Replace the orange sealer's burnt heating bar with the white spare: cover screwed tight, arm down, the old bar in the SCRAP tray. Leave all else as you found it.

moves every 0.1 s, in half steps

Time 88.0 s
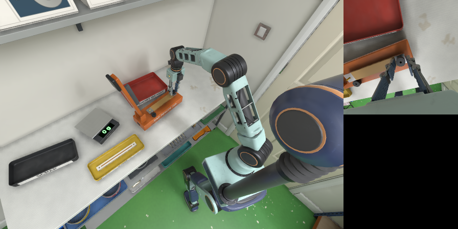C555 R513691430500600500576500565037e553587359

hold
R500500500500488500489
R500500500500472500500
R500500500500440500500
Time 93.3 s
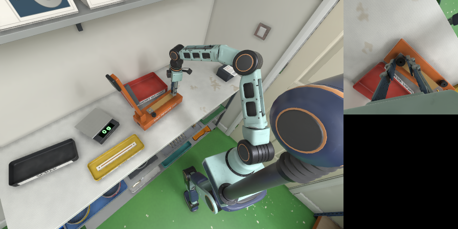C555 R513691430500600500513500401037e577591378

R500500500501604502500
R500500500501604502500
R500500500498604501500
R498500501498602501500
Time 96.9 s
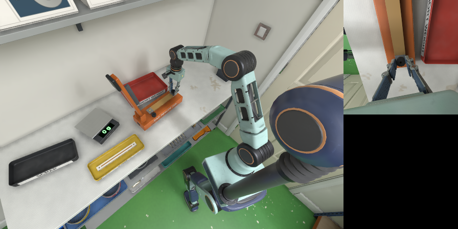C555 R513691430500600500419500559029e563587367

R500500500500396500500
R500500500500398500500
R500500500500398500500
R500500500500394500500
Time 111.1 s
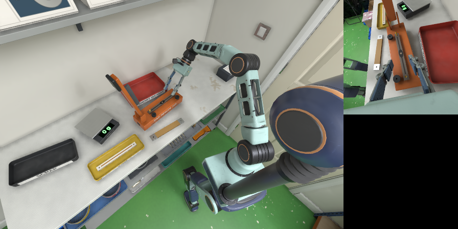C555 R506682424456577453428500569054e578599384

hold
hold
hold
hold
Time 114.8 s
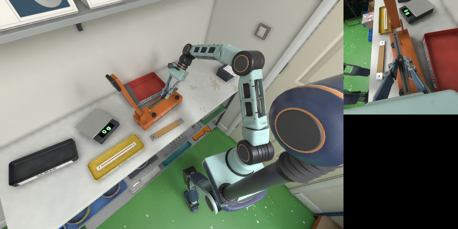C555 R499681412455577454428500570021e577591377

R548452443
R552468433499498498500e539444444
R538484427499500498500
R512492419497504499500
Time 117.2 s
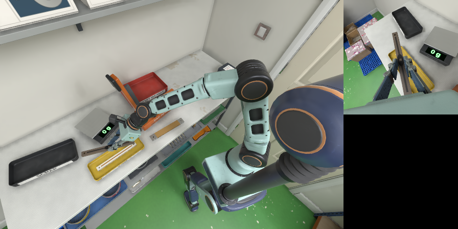C555 R439673323438576480470500595021e557572331

hold
hold
hold
B500501500
B500505500
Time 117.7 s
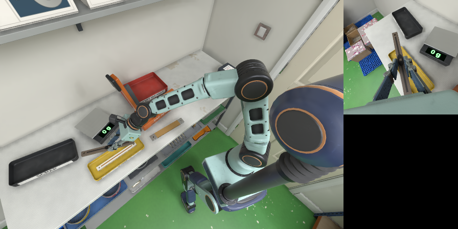C555 R439673323438576480470500595021e557572331

B499511500
B499518500
B499523500
B499527500
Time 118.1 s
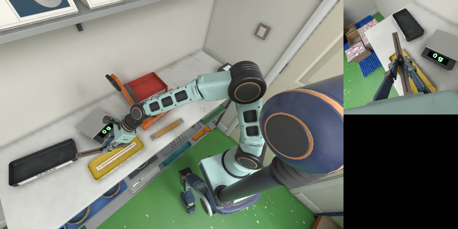C555 R434673321438576480470500595021e551572329

B498530501
B498533501
R499500498 B498534500
B499535500
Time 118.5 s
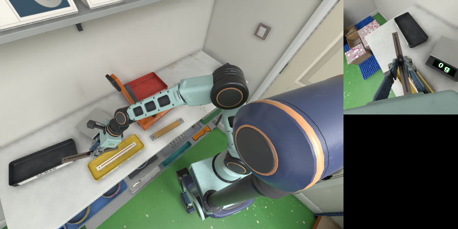C555 R421673316438576480470500595021e537572323

B498535500
B498534501
B498532501
B499527500
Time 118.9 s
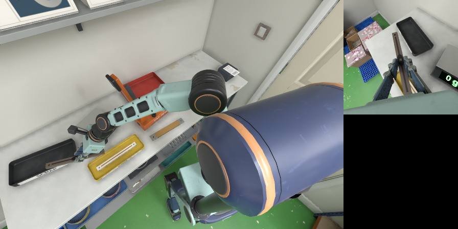C555 R405673309438576480469500595021e523572318

B499523500
B499518500
B499513500
B500508500
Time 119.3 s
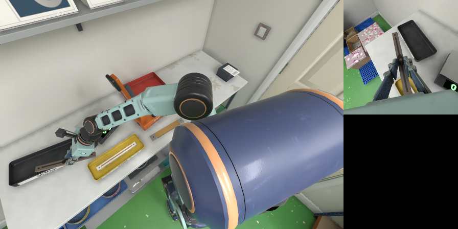C555 R397673306438576480469500595021e516572314

hold
hold
hold
hold
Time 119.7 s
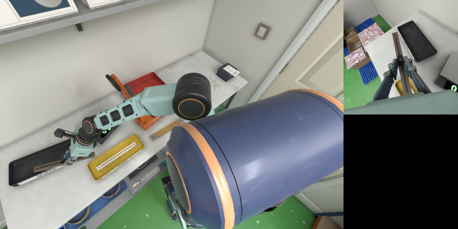C555 R397673306438576480469500595021e515572314

hold
R487500505
R469500509
R448500514
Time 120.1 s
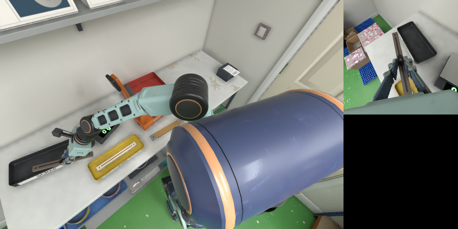C555 R393673307438576480469500595021e512574315

R433500520500502500500
R418504525
R409506526499502503500
R409510526
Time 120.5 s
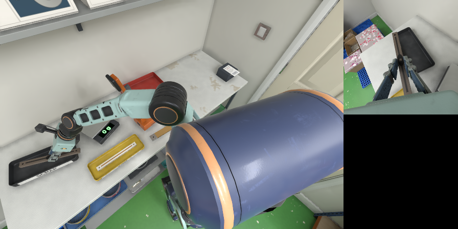C555 R376674311439577480470501595021e499583315

R409514526501504504500
R415532524
R426550520
R439558520499502503500
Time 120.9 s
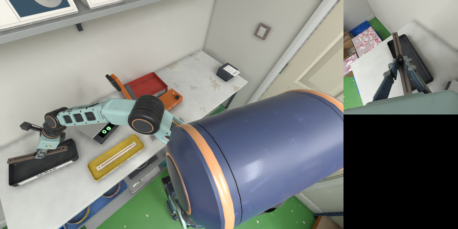C555 R360679315438577482471500596021e484598316

R454556514
R470542511
R481530507
R492512503
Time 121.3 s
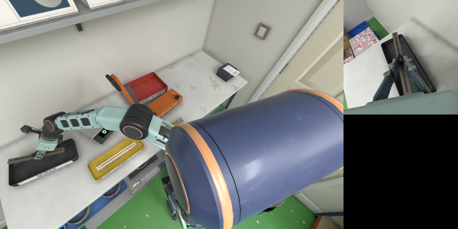C555 R350691318438576482471500596021e477609317

hold
hold
hold
R500516500
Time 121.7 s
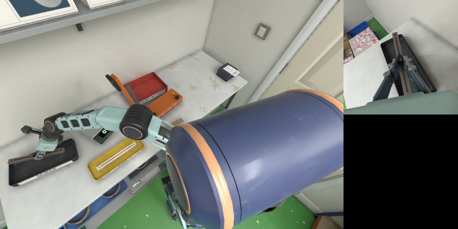C555 R350692318437576482472500596021e476609317

R500536500
R498558501
R498568501499500503500
R498566501
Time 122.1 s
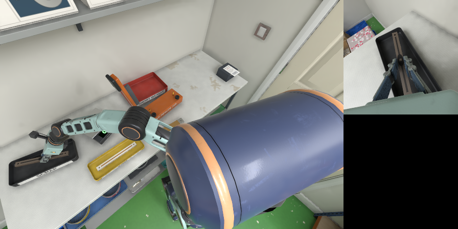C555 R350705318437575481472500596021e474615319

R500554500
R500538500
R502522499
hold
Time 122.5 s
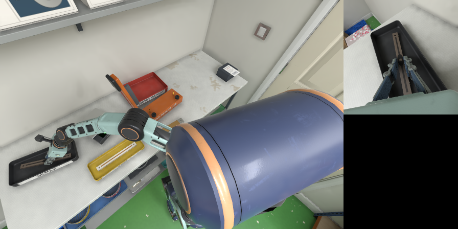C555 R350712318437575481472500596022e473620321

R500504500
hold
hold
R500504500500500500519
hold
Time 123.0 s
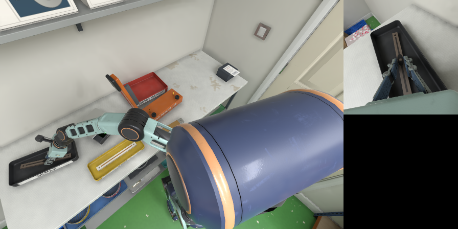C555 R350712318437575481472500596023e473620321

hold
hold
hold
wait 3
R504488501
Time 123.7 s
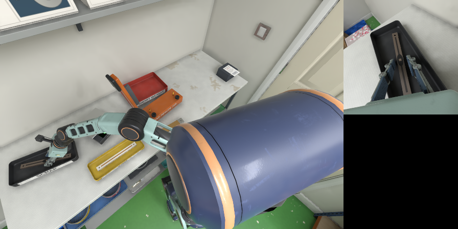C555 R350712318437575482472500596040e473620321

R509470501
R512446504
R517438500
R530450489500498500500
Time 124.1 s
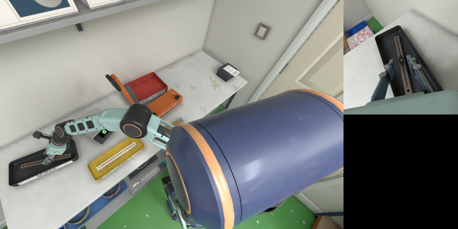C555 R353703318436575482472500596041e476612320

R543468476500496500500
R559484462500494500500
R573492449501492497500
R582494443501492497500
